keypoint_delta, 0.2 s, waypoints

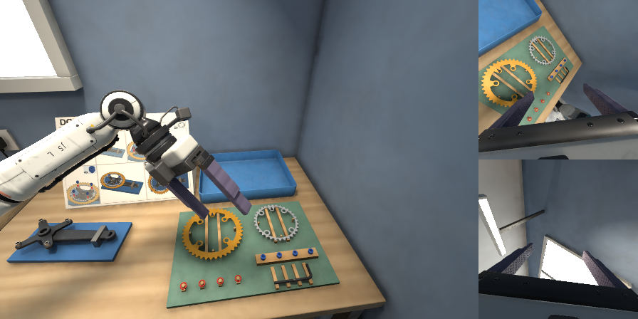R 65 -503 220, -60 -32 73, 5 90 44, 128. L -38 327 303, 61 78 -13, 68 -60 -43, 128. Base. Head 9 34. Camera 1380, 0 55 83, 100 0 0

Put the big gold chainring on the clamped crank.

R500500500 L508513511487530503462504497 B500500500
